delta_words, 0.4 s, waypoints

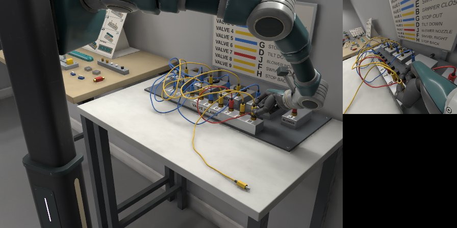R 251 529 1020, -73 67 13, 17 -1 99, 2, tips 17 34 107, 18 58 107, 6 45 63, -10 43 55, -22 42 50. Base. Camera 600, -1 46 89, 100 2 0

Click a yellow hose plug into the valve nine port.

R right 0 tipaway 0 close 2t502509495i502492496m500500501r500500500l500500500 B500500500
